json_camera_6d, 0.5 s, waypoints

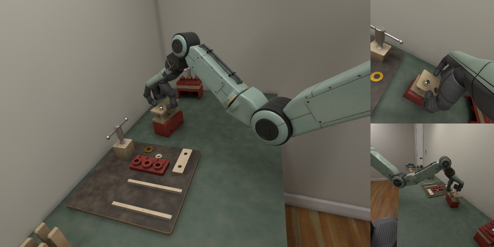R -88 -62 801, 11 84 54, -84 -21 49, 31, tips 22 22 132, 21 91 133, 8 54 76, -13 52 68. Base. Camera 1302, -9 -84 -54
{"arm": {"position": [-0.088, -0.062, 0.801], "rotation": [-0.525, 0.507, -0.684, -0.844, -0.209, 0.493], "gripper": 0.031, "thumb": [0.022, 0.022, 0.132], "index": [0.021, 0.091, 0.133], "middle": [0.008, 0.054, 0.076], "ring": [-0.013, 0.052, 0.068]}, "base": [0.000, 0.000, 0.000]}

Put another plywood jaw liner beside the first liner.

{"arm": {"position": [-0.086, -0.036, 0.818], "rotation": [-0.525, 0.508, -0.683, -0.845, -0.212, 0.492], "gripper": 0.016, "thumb": [0.023, 0.046, 0.124], "index": [0.025, 0.068, 0.124], "middle": [0.008, 0.054, 0.077], "ring": [-0.013, 0.052, 0.068]}, "base": [0.000, 0.000, 0.000]}
